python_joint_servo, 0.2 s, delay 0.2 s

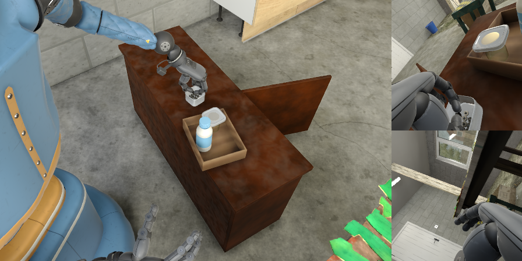R joints 26 17 -72 79 -126 -50 -114, 449 59 607, 25 90 36, 96 -27 0, 90, tips 16 -7 124, 28 100 125, 6 100 125, -17 100 121. L joints -22 40 24 83 -110 28 154, 326 610 434, -1 0 -100, -97 -22 1, 0, tips 18 -34 108, 25 -54 109, 6 -44 65, -13 -42 59. Torso joints 143. Camera 563 -185 1257, -17 60 -78, 96 29 1
right.servo_j([0.449, 0.295, -1.248, 1.380, -2.205, -0.871, -1.991])
right.gripper.move(0.090)
right.move_thumb(0.016, -0.007, 0.124)
right.move_index(0.028, 0.100, 0.125)
right.move_middle(0.006, 0.100, 0.125)
right.move_ring(-0.017, 0.100, 0.121)
left.servo_j([-0.390, 0.698, 0.423, 1.441, -1.925, 0.493, 2.693])
left.gripper.move(0.000)
left.move_thumb(0.018, -0.034, 0.108)
left.move_index(0.025, -0.054, 0.109)
left.move_middle(0.006, -0.044, 0.065)
left.move_ring(-0.013, -0.042, 0.059)
torso.move(0.143)

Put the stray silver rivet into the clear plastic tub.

right.move_thumb(0.017, -0.006, 0.124)
right.move_index(0.029, 0.099, 0.125)
right.move_ring(-0.018, 0.100, 0.121)
left.servo_j([-0.389, 0.698, 0.423, 1.439, -1.925, 0.492, 2.692])
left.gripper.move(0.006)
left.move_thumb(0.017, -0.030, 0.108)
left.move_index(0.026, -0.061, 0.109)
left.move_middle(0.006, -0.044, 0.069)
left.move_ring(-0.013, -0.041, 0.063)
